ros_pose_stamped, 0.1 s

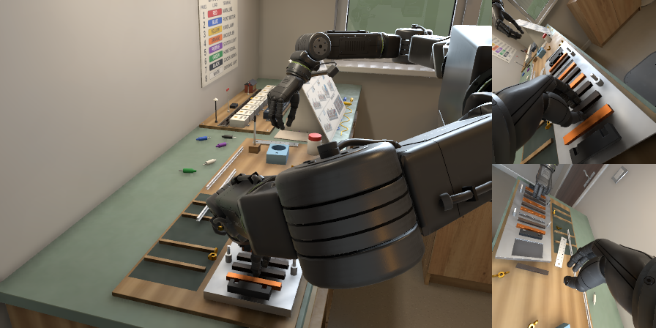R 455 -248 172, 0 0 -100, 57 82 0, 16, tips 12 25 104, 20 53 105, 5 54 105, -9 34 55, -18 33 49. L 408 152 39, 3 0 -100, 0 100 0, 14, tips 12 -26 104, 20 -52 105, 5 -52 105, -8 -36 47, -18 -35 43. Base. Camera 248 750 514, 27 -87 -41, -96 -30 0
right_pose: {position: {x: 0.4552, y: -0.2477, z: 0.1724}, orientation: {x: -0.301, y: -0.953, z: 0.000, w: 0.001}}
right_gripper: {position: 0.0155}
right_thumb: {thumb_x: 0.0124, thumb_y: 0.0253, thumb_z: 0.1042}
right_index: {index_x: 0.0201, index_y: 0.0532, index_z: 0.1051}
right_middle: {middle_x: 0.0051, middle_y: 0.0536, middle_z: 0.1052}
right_ring: {ring_x: -0.0085, ring_y: 0.0343, ring_z: 0.0548}
right_little: {little_x: -0.0184, little_y: 0.0335, little_z: 0.0494}
left_pose: {position: {x: 0.4079, y: 0.1516, z: 0.0395}, orientation: {x: 0.002, y: 1.000, z: -0.001, w: 0.017}}
left_gripper: {position: 0.0136}
left_thumb: {thumb_x: 0.0120, thumb_y: -0.0260, thumb_z: 0.1045}
left_index: {index_x: 0.0196, index_y: -0.0524, index_z: 0.1053}
left_middle: {middle_x: 0.0048, middle_y: -0.0520, middle_z: 0.1050}
left_ring: {ring_x: -0.0084, ring_y: -0.0358, ring_z: 0.0472}
left_little: {little_x: -0.0182, little_y: -0.0350, little_z: 0.0429}
base: {forward: 0.0000, left: 0.0000, turn_left: 0.000}

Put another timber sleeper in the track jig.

right_pose: {position: {x: 0.4555, y: -0.2619, z: 0.1762}, orientation: {x: -0.301, y: -0.953, z: 0.000, w: 0.001}}
right_gripper: {position: 0.0153}
right_thumb: {thumb_x: 0.0125, thumb_y: 0.0255, thumb_z: 0.1042}
right_index: {index_x: 0.0201, index_y: 0.0533, index_z: 0.1051}
right_middle: {middle_x: 0.0051, middle_y: 0.0537, middle_z: 0.1052}
right_ring: {ring_x: -0.0086, ring_y: 0.0343, ring_z: 0.0549}
right_little: {little_x: -0.0181, little_y: 0.0335, little_z: 0.0492}
left_pose: {position: {x: 0.4084, y: 0.1501, z: 0.0533}, orientation: {x: 0.002, y: 1.000, z: -0.001, w: 0.017}}
left_gripper: {position: 0.0150}
left_thumb: {thumb_x: 0.0120, thumb_y: -0.0248, thumb_z: 0.1045}
left_index: {index_x: 0.0196, index_y: -0.0536, index_z: 0.1054}
left_middle: {middle_x: 0.0048, middle_y: -0.0523, middle_z: 0.1050}
left_ring: {ring_x: -0.0086, ring_y: -0.0353, ring_z: 0.0468}
left_little: {little_x: -0.0179, little_y: -0.0346, little_z: 0.0432}
base: {forward: 0.0000, left: 0.0001, turn_left: 0.000}
